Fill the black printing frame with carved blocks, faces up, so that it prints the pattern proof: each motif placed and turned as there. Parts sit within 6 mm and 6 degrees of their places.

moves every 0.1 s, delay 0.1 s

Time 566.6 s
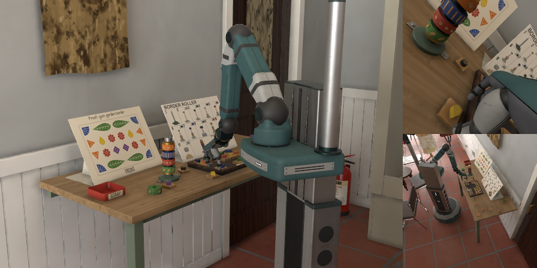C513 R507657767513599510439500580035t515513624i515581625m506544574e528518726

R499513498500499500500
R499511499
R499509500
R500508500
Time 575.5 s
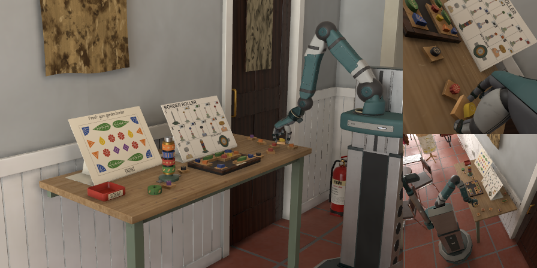C513 R598652869506599515408500538024t515520624i516574625m507544564e640514842

R491500497500498500500
R480500494500496500500
R467500489500493500500
R456500484500491500500
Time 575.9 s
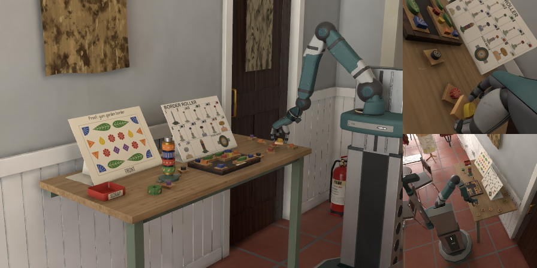C513 R594652868506599515406500535024t515520624i516574625m507544564e639514841

R450500478500490500500
R446499472500489500500
R446499468500489500500
R448500465500489501500
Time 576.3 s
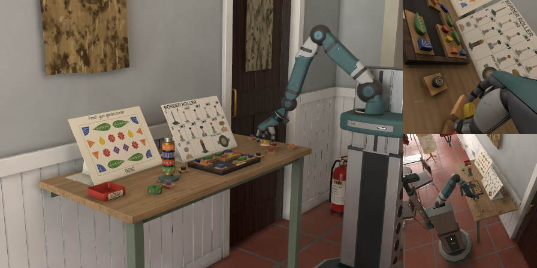C513 R570652859504599516402501519024t515520624i516574625m507544564e629519834

R450500461500489501500
R452500458500489501500
R454499456500490501500
R456499454500490501500
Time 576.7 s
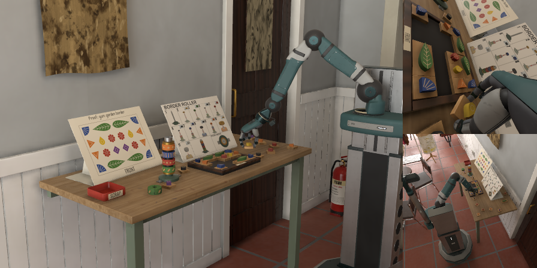C513 R548652843501599516400500502024t515520624i516574625m507544564e621525825

R459500452500490500500
R461500450500490500500
R463499448500490501500
R466499447500491501500
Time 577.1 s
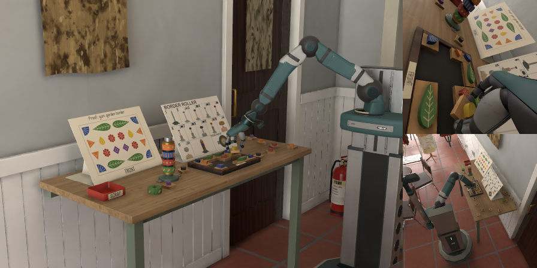C513 R530652823498599516401501487024t515520624i516574625m507544564e615533815

R469500446500491501500
R471500444500491501500
R473500442500491501500
R476499442500491500500
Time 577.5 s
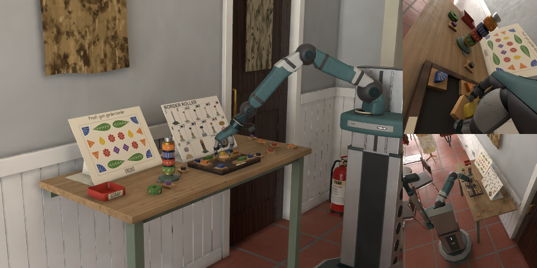C513 R516652800496599516404500473024t515520624i516574625m507544564e610541805

R478499441500491500500
R481500441500492501500
R484500444499492501500
R487500449500493501500
